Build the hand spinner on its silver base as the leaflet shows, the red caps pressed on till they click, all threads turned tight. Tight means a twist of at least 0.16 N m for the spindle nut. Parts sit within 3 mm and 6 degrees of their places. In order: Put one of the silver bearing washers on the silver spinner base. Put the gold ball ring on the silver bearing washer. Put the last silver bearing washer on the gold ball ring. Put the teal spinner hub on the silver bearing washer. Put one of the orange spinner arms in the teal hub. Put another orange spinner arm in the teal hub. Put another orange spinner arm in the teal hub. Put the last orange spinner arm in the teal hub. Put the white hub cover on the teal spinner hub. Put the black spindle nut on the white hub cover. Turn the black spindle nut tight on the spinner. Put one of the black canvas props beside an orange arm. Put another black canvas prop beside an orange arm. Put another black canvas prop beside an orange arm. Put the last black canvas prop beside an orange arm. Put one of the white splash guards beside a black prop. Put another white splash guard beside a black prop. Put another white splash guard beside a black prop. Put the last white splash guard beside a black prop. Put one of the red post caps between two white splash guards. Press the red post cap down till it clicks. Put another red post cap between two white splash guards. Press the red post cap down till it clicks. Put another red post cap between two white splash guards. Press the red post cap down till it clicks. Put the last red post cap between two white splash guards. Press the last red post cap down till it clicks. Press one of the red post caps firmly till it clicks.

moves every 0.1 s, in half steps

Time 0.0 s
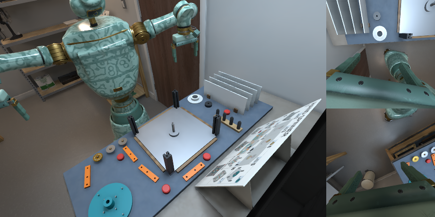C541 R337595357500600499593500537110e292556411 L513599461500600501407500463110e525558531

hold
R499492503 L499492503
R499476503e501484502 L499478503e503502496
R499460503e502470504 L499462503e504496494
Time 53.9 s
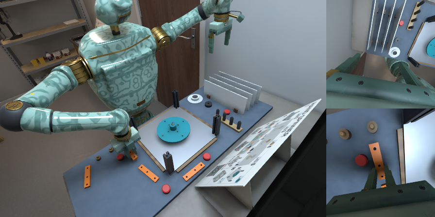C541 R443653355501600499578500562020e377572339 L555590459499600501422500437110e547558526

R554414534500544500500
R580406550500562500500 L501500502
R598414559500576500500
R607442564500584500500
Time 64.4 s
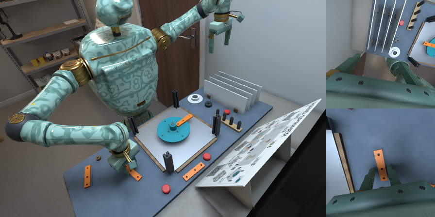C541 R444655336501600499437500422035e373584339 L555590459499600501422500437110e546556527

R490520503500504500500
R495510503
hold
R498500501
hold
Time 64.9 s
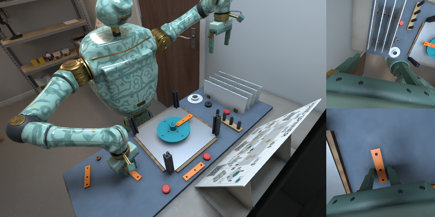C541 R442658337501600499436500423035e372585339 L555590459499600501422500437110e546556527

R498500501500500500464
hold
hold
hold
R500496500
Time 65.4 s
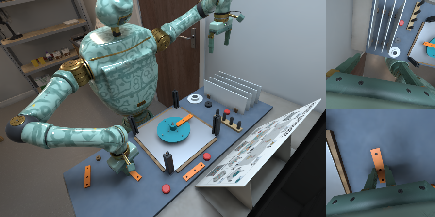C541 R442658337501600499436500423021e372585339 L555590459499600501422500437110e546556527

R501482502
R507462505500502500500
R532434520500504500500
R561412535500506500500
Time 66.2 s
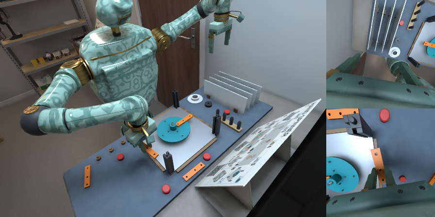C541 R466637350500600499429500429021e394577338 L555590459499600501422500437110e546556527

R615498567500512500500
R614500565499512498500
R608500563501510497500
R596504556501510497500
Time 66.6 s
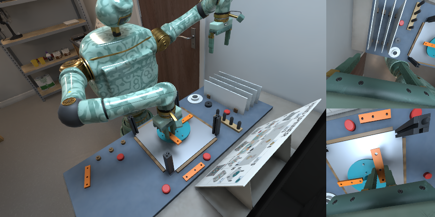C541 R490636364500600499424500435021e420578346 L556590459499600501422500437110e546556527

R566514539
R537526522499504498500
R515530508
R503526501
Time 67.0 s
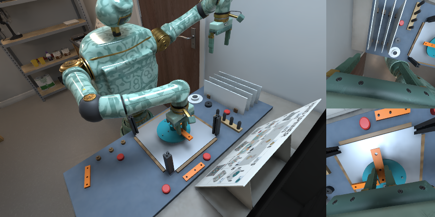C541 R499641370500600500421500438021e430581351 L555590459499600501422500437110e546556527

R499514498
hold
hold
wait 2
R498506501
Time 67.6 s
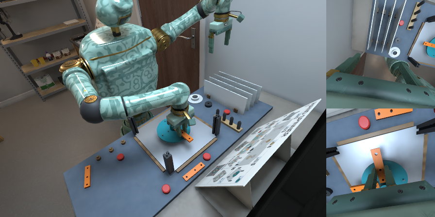C541 R499643370501600499422500438021e429582351 L556590459499600501422500437110e546556527

R498510501
R498510501
R500508500
R500510500
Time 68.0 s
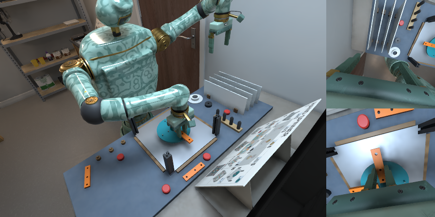C541 R499645370501600500421500438021e429584351 L555590459499600501422500437110e546556527

R498510501
R498506501
hold
hold
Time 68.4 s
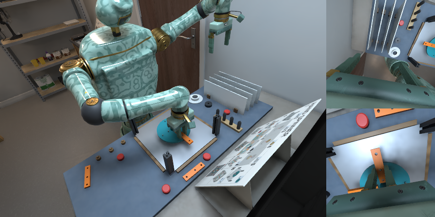C541 R499647370501600499421500438021e429585351 L555590459499600501422500437110e546556527

R501500502500500500515
hold
hold
hold
R497496499
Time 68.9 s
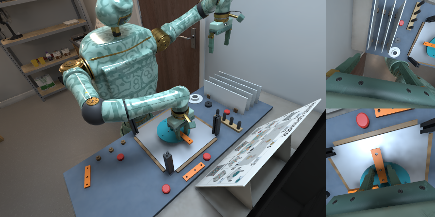C541 R499647370500600500421500438036e430585352 L555590459499600501422500437110e546556527

R497482499
R492470497
R466470490499502498500
R439478479500506500500
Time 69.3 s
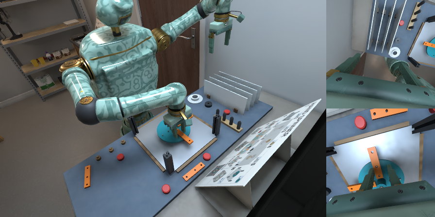C541 R495642369501600499421500439036e427582349 L556590459499600501422500437110e546556527

R408488467500508500500
R390494460500510500500
R379498456500512500500
R377500457501512502500
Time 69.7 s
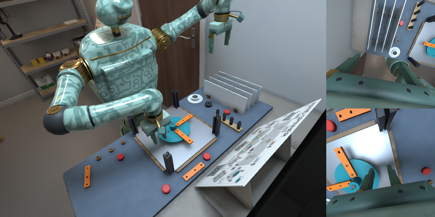C541 R472641360502600499416501445036e405581340 L555590459499600501422500437110e546556527

R377500457501512502500
R379500456501512502500
R378500455501512502500
R376500456501510502500
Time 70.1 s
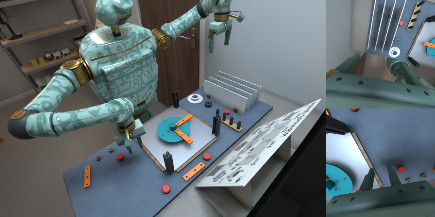C541 R447641350502600499412501453036e378580338 L555590459499600501422500437110e546556527

R377500457501510502500
R377500457499512503500
R379500456499512503500
R379502456501512502500
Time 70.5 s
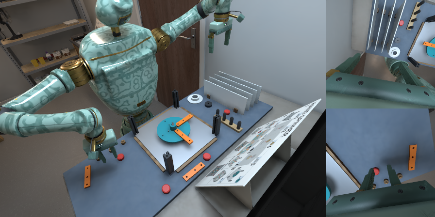C541 R422641341501600499408501460036e352580345 L555590459499600501422500437110e546556527

R379512456501510502500
R382524459501510502500
R404544467500510500500
R430556474498508501500
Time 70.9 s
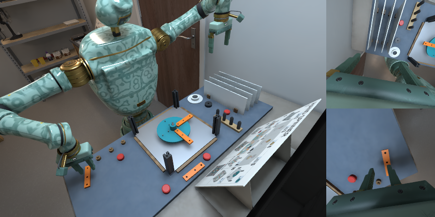C541 R400648333501600500406501467036e333581358 L555590459499600501422500437110e546556527

R460546486
R484528494
R497512499
R500504500500500500500
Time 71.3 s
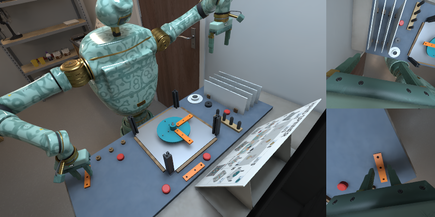C541 R396653332500600499405500467036e331581360 L555590459499600501422500437110e546556527

hold
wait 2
R500504500
R500510500
R500516500
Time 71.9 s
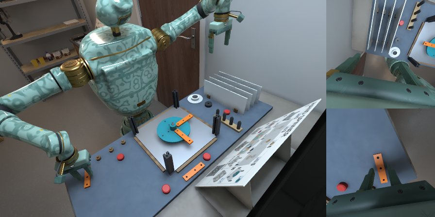C541 R396654332501600499405500467036e331582360 L555590459499600501422500437110e546556527

R500520500
R498518501
R498512501
hold
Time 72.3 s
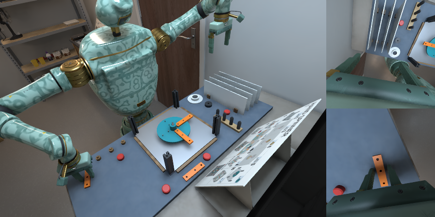C541 R396658332500600499405500467036e332582359 L555590459499600501422500437110e546556527

hold
hold
R500500500500500500464
hold
hold
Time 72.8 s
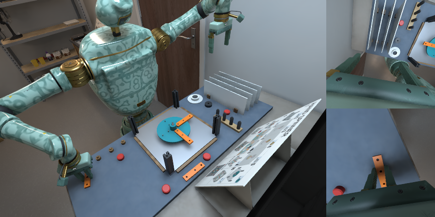C541 R396658331501600499405500467021e332582359 L555590459499600501422500437110e546556527

hold
R501490502
R502476504
R515450513500498500500
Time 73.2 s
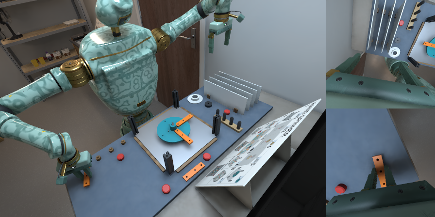C541 R397655332500600499405500467021e332582359 L555590459499600501422500437110e546556527

R539422530500496500500
R566406550500492500500
R590400566501490502500e552480452
R601406575501488502500
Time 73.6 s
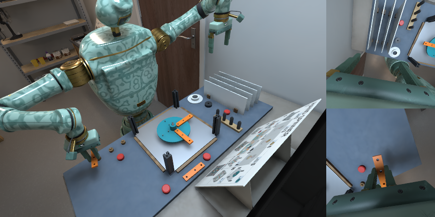C541 R412635343500600498407500462021e338579354 L555590459499600501422500437110e546556527

R604416576501488502500
R605440578502488499500
R605470578502488499500
R605490578502488499500
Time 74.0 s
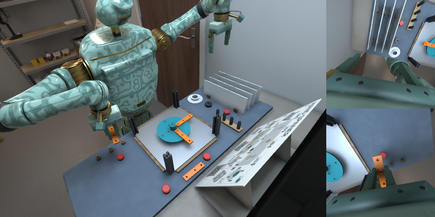C541 R433625359500600499411499454021e360574342 L555590459499600501422500437110e546556527

R605498578502488499500e636490469
R605500580501486497500
R605500580501486497500
R607502579501488497500
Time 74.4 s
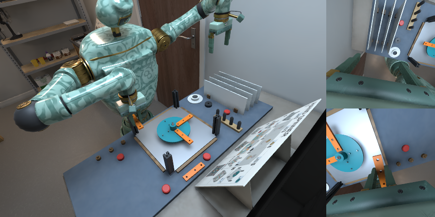C541 R455625376500600499416500446021e390573338 L555590459499600501422500437110e546556527

R606504577502488499500
R604522576502488499500
R595548572501490497500
R574568557501492497500
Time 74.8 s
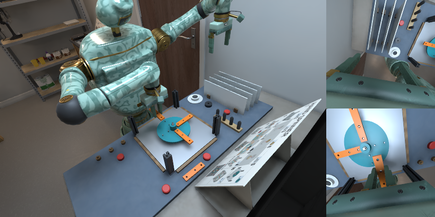C541 R476631391500600500420500440021e417575344 L556590459499600501422500437110e546556527

R549576536501494497500
R524564517
R508540507
R501518502
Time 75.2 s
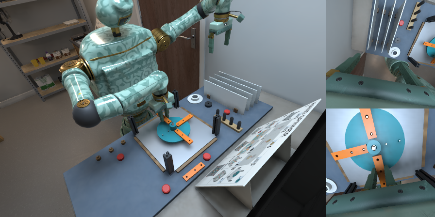C541 R480642394501600500421501438021e424583348 L555590459499600501422500437110e546556527

R500508500
hold
hold
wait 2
R501504502
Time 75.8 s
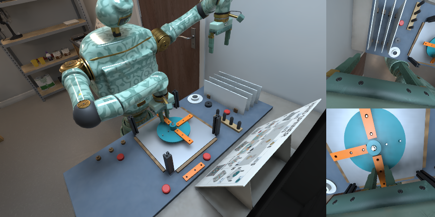C541 R480643394501600500421501438021e424584348 L555590459499600501422500437110e546556527

R501510502
R500512500498498501500
R498510501
R498510501499500498500
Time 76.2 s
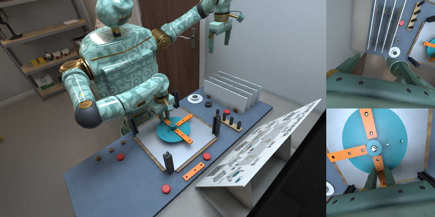C541 R481645394501600499422500438021e425585348 L556590459499600501422500437110e546556527

R498510501
R500506500
R500502500
hold
hold
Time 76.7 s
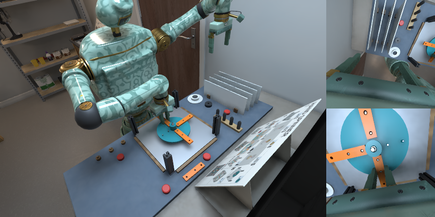C541 R481647394501600499422501438021e424586348 L555590459499600501422500437110e546556527

hold
R498500501500500500510
R498500501500500500509
hold
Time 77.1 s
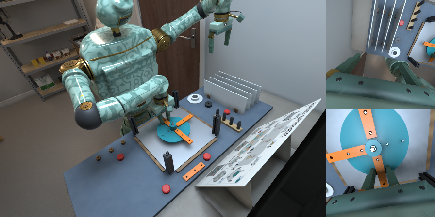C541 R480647394501600499422501438030e424586348 L555590459499600501422500437110e546556527

hold
R500492500
R501478497
R506458486500490500500
R514436464502474499500
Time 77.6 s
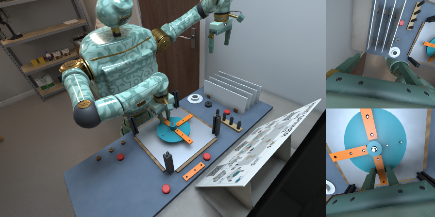C541 R481642393501600499423501436030e424583348 L555590459499600501422500437110e546556527

R525436437503456496500
R535456412504438494500
R542480398503426492500
R545494391502422490500
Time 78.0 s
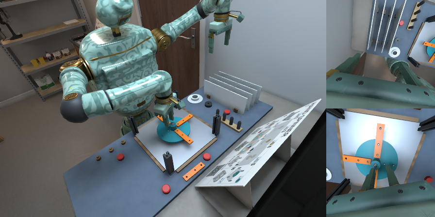C541 R488633376505600503456504410030e419574346 L555590459499600501422500437110e546556527

R547498391499422489500
R547498391498424487500
R545504391498424487500
R544514390498422487500
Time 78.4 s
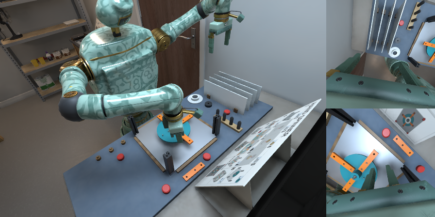C541 R498633353510599507511506401030e420573346 L555590459499600501422500437110e546556527

R542536398496426487500
R540564409496434487500
R529578432496452491500
R517574461495472494500
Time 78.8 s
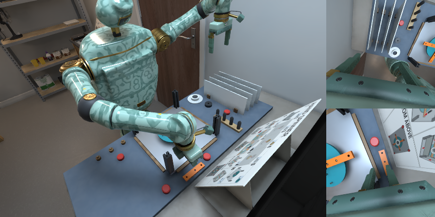C541 R506644334514599511554501416030e430581352 L556590459499600501422500437110e546556527

R506556486496486497500
R503534496
R500516500
hold
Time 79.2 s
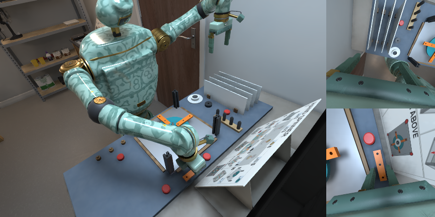C541 R507652332514598510559500420030e433586354 L556590459499600501422500437110e546556527

hold
R501500502
hold
hold
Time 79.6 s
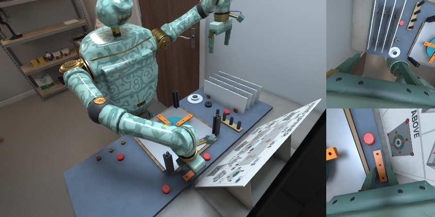C541 R507653332514599510559500419030e433587354 L556590459499600501422500437110e546556527

hold
R498504501
R498510501
R500518500499500498500
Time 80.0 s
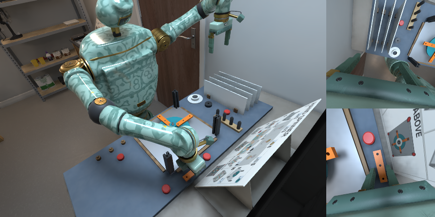C541 R507654332514598510559500419030e433587354 L555590459499600501422500437110e546556527

R500522500
R500518500
R501510502
hold
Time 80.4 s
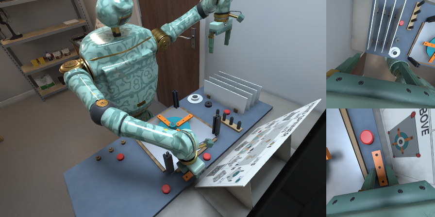C541 R507658332515598510559499419030e434589355 L556590459499600501422500437110e546556527

R498500501
hold
hold
R500498500500500500470
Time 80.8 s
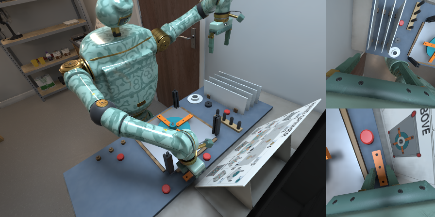C541 R507658332515598510559499419030e433590355 L555590459499600501422500437110e546556527

hold
hold
hold
hold
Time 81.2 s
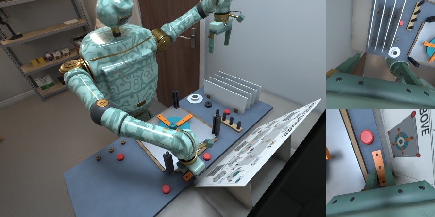C541 R507658332515598510559499419021e434590355 L555590459499600501422500437110e546556527

hold
R498496501
R498482501
R498464501
R498436501
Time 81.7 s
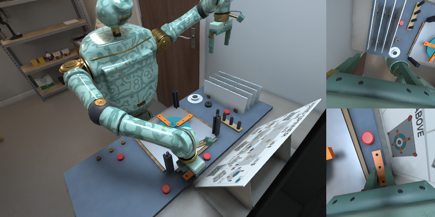C541 R507654332515598509559499419021e433587354 L556590459499600501422500437110e546556527

R499412503
R497400504
R493400508
R477406527
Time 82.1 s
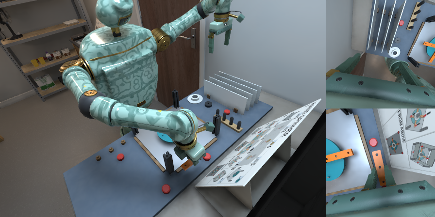C541 R506635333515598509559498419021e430576351 L556590459499600501422500437110e546556527

R456416552
R436444578503498501500
R424474595503496501500e414486464
R418498602
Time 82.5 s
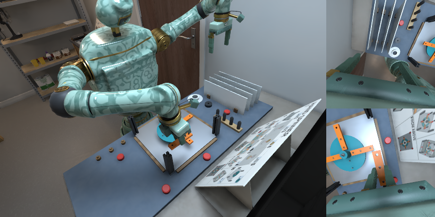C541 R495622347515598509560498420021e414568344 L555590459499600501422500437110e546556527

R418514602501498502500
R422546596501496502500
R432572584
R451582559
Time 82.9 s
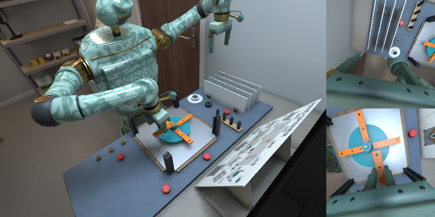C541 R479630366515598509562498421021e402572340 L555590459499600501422500437110e546556527

R472574534
R490552516
R496528506
R498510501
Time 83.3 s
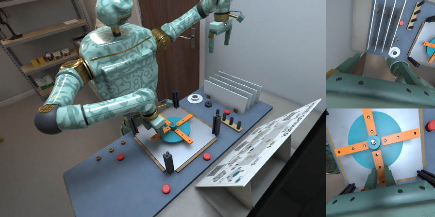C541 R476642371515598510562499421021e401578339 L556590459499600501422500437110e546556527

R498504501
hold
hold
hold
R501504502
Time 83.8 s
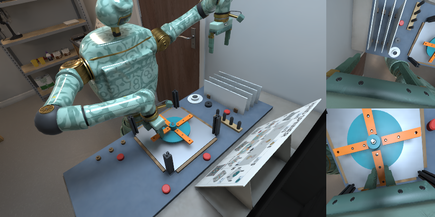C541 R476643371515598510562499421021e400579339 L555590459499600501422500437110e546556527

R501510502502498499500
R501510502
R500508500
R500510500
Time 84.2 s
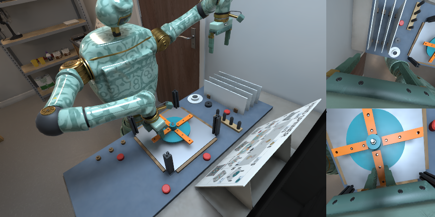C541 R476645371515598511563499422021e401580339 L555590459499600501422500437110e546556527

R500512500
hold
R500502500
hold
hold
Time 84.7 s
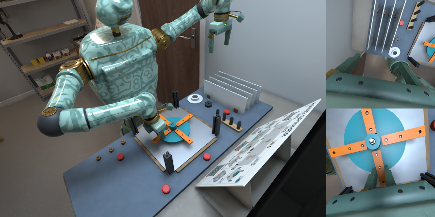C541 R476646371515598511562499422021e401581339 L555590459499600501422500437110e546556527

hold
R498500501500498500510
R498500501500498500509
R500498500500500500500
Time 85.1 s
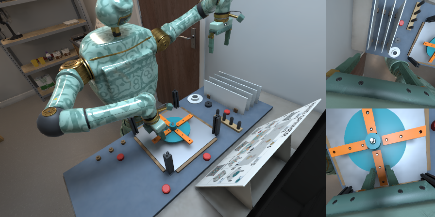C541 R476646371515598511563499422030e401581339 L555590459499600501422500437110e546556527

R499484498
R494466496
R472438483499504503500
R447416468498508505500
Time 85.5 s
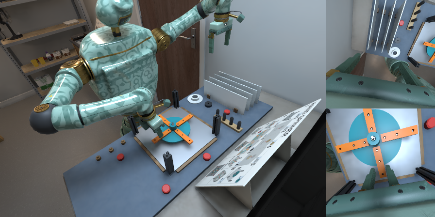C541 R472637368514598510561499421030e398577339 L556590459499600501422500437110e546556527

R421404452496514506500
R401406439497516508500
R392418432497516508500
R390436433496516511500
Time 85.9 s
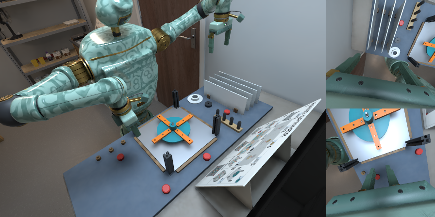C541 R452619355511599506552500415030e377567339 L555590459499600501422500437110e546556527

R392462432496518511500
R392486432496518511500
R390498433495518509500
R390500433495518509500
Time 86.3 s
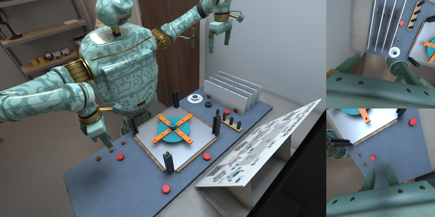C541 R429616341506600502541500409030e357566345 L555590459499600501422500437110e546556527

R399500438495516509500
R413500444495514507500
R440500463496510506500
R465500479
